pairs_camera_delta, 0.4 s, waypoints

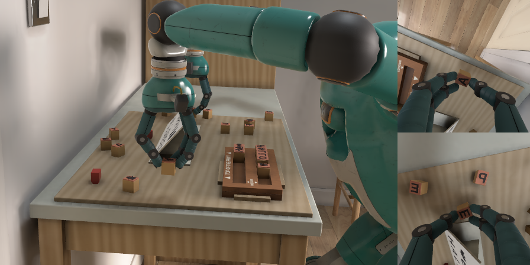R -21 -69 1428, -3 96 27, 98 8 -18, 18, tips 0 -17 146, 12 19 147, -12 16 146. L -55 45 899, -3 96 28, -96 5 -29, 17, tips 0 17 145, 12 -19 147, -12 -16 146. Base. Camera 382, 3 -96 -28

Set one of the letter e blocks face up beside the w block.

R: position x=+3 y=-58 z=-22 grip=-15 thumb thumb_x=+0 thumb_y=+2 thumb_z=-2 index index_x=+0 index_y=-5 index_z=-1 middle middle_x=+0 middle_y=+0 middle_z=+0 | L: position x=+0 y=-1 z=+0 rotation rx=-0.3 ry=-0.1 rz=+0.3 grip=-15 thumb thumb_x=+0 thumb_y=-3 thumb_z=-1 index index_x=+0 index_y=+4 index_z=-1 middle middle_x=+0 middle_y=+0 middle_z=+0 | base forward=+0 left=+0 turn_left=+0.0
